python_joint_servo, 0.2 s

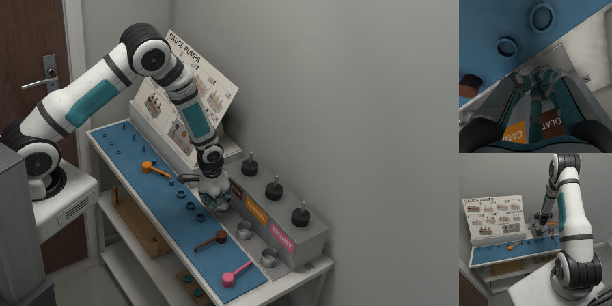R joints 27 48 109 6 12 -13, 535 -234 46, 18 -7 -98, 92 -34 19, 1, tips 0 -4 145, 9 -4 145, 6 9 148, -5 9 148, -8 -4 144. Torso joints 735. Base. Camera -564 -907 1330, 66 39 -64, 57 -82 9
arm.servo_j([0.469, 0.832, 1.910, 0.112, 0.207, -0.227])
arm.gripper.move(0.001)
arm.move_thumb(0.000, -0.004, 0.145)
arm.move_index(0.009, -0.004, 0.145)
arm.move_middle(0.006, 0.009, 0.148)
arm.move_ring(-0.005, 0.009, 0.148)
arm.move_little(-0.008, -0.004, 0.144)
torso.move(0.735)
base.move(0.000, 0.000, 0.000)

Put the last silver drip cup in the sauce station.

arm.servo_j([0.471, 0.859, 1.897, 0.122, 0.192, -0.239])
arm.gripper.move(0.010)
arm.move_thumb(0.000, 0.008, 0.137)
arm.move_index(-0.006, 0.008, 0.133)
arm.move_middle(-0.007, -0.013, 0.131)
arm.move_ring(0.010, -0.015, 0.127)
arm.move_little(0.003, 0.009, 0.134)
